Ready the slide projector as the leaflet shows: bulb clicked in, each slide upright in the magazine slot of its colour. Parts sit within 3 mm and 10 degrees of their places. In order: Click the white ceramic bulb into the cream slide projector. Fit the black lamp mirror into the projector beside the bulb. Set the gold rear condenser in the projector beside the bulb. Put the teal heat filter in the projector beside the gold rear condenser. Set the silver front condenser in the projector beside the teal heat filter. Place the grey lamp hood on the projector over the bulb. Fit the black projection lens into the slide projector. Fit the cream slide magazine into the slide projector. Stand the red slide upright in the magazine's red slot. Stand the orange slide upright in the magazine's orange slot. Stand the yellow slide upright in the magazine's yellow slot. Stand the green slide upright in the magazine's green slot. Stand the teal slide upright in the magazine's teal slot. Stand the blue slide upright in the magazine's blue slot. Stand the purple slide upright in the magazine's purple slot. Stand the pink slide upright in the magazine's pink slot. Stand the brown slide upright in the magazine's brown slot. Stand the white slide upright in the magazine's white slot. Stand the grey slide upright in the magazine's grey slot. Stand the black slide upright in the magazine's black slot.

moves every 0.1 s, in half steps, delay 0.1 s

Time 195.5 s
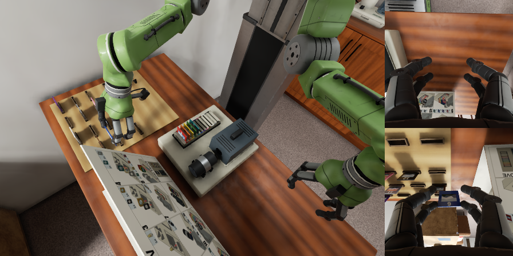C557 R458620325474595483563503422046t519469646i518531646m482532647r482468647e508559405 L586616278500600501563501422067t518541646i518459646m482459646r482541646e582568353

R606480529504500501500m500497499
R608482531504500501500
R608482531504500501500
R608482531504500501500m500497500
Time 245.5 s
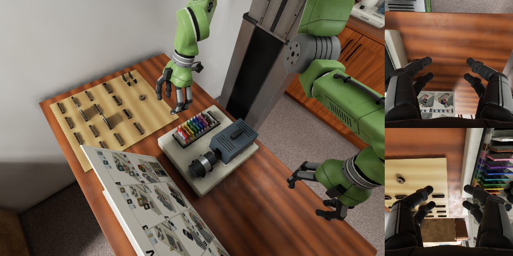C557 R489621352478596482563499422059t519462646i518537647m482537646r482462647e522558438 L585616278500600500562500422067t518541646i518459646m482459646r482541646e582568353

R389510509
R389510509
R389512509499498504500
R389512509
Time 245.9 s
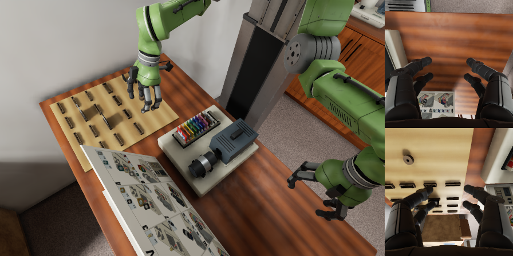C557 R465623354478596482563499422059t519462646i518537647m482537646r482462647e520560431 L585616278500600500562500422067t518541646i518459646m482459646r482541646e582568353

R389512509
R389512509
R389512509
R391514508
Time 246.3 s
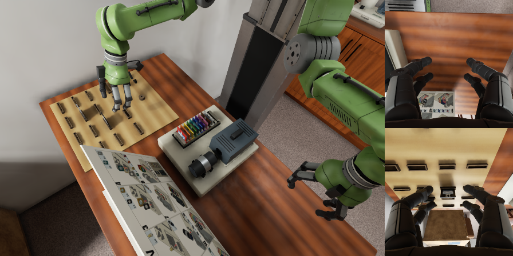C557 R441626356478596481564499423059t519462646i518537647m482537646r482462647e510561421 L585616278500600500562500422067t518541646i518459646m482459646r482541646e582568353

R402514507
R415514506
R436514506
R455514506
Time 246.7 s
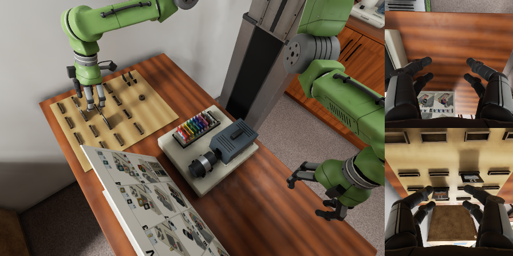C557 R419630357478596481564500423059t519462646i518537647m482537646r482462647e496559414 L585616278500600500562500422067t518541646i518459646m482459646r482541646e582568353

R474514503
R485510502
R496506501
R500504500
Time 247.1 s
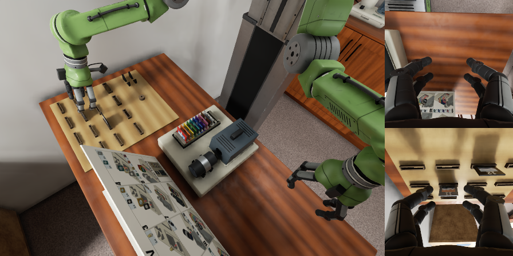C557 R412633358477596481564500423059t519462646i518537647m482537646r482462647e490558411 L585616278500600500562500422067t518541646i518459646m482459646r482541646e582568354

hold
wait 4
R502498501
hold
hold
